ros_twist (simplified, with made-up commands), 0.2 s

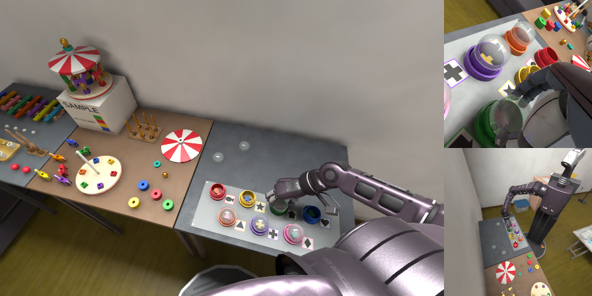R 284 -282 46, 0 0 -100, 42 91 0, 40, tips 12 13 104, 20 65 105, 5 65 105, -9 36 47, -18 35 42. Base. Head -20 54. Camera 118 -28 680, 55 -20 -81, -34 -94 0

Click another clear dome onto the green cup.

twist: {linear: {x: 0.001, y: 0.000, z: -0.019}, angular: {x: 0.00, y: 0.00, z: 0.00}}
gripper: {position: 0.024}
thumb: {thumb_x: 0.000, thumb_y: 0.000, thumb_z: 0.000}
index: {index_x: 0.000, index_y: 0.000, index_z: 0.000}
middle: {middle_x: 0.000, middle_y: 0.000, middle_z: 0.000}
ring: {ring_x: 0.000, ring_y: 0.000, ring_z: 0.000}
little: {little_x: 0.000, little_y: 0.000, little_z: 0.000}
cmd_vel: {linear: {x: 0.000, y: 0.000}, angular: {z: 0.00}}
head: {pan: 0.00, tilt: 0.00}
